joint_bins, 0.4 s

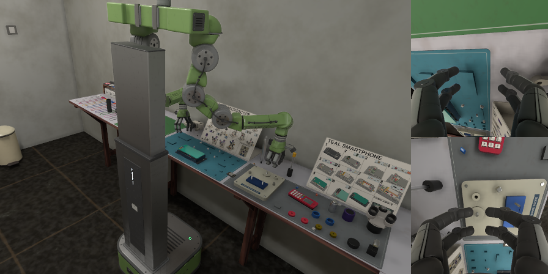R joints 47 -13 54 54 141 117 -86, 361 -492 102, 0 0 -100, -100 0 0, 18, tips 19 -17 131, 18 17 131, -18 17 130, -18 -17 131. L joints 13 -3 24 67 149 126 -62, 417 220 33, -17 -27 -95, 98 -12 -14, 76, tips 19 46 147, 18 -46 147, -18 -46 147, -18 46 147. Torso joints 848. Base. Camera -775 -905 807, 71 55 -45, 64 -76 7

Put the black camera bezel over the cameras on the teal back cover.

128 128 128 128 128 128 128 37 128 128 128 128 128 128 128 128 128 128 128 128 128 122 137 134 119 143 121 154 128 128 128 128 128 128 128 128 128 128 128 128 128 128 128 128
